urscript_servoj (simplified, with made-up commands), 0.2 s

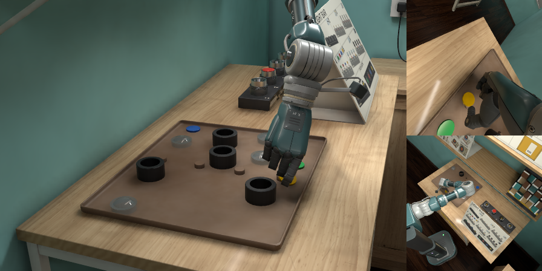R joints 44 92 -75 122 53 -46 18, 370 -374 28, -17 -30 -94, 89 36 -28, 29, tips 16 17 107, 16 77 108, 6 44 74, -10 40 66, -21 39 59. Torso joints 777. Base. Camera 1167 64 494, -71 -58 -39, -62 78 -3
servoj([0.7703, 1.6000, -1.3133, 2.1239, 0.9321, -0.8017, 0.3173])
rq_move(179)
set_thumb([0.016, 0.017, 0.107])
set_index([0.016, 0.077, 0.108])
set_middle([0.006, 0.044, 0.074])
set_ring([-0.010, 0.040, 0.066])
set_little([-0.021, 0.039, 0.059])
set_torso([0.777])
set_base([0.000, 0.000, 0.0000])

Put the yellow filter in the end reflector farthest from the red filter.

servoj([0.7586, 1.5942, -1.3243, 2.1315, 0.8672, -0.7978, 0.3527])
set_base([0.000, 0.000, 0.0003])
